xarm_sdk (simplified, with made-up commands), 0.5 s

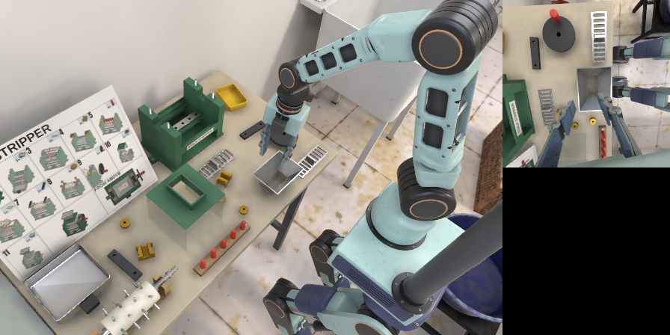R 385 18 901, 0 1 -100, -98 -21 -1, 51. Base. Camera 69 656 1749, 31 -52 -80, -75 -65 13
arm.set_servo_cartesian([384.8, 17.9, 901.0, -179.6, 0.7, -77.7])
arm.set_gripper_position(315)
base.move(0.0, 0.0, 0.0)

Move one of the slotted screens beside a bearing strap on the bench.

arm.set_servo_cartesian([426.3, 36.9, 902.1, -179.8, 0.6, -56.4])
arm.set_gripper_position(162)
base.move(0.1, 0.0, 0.0)
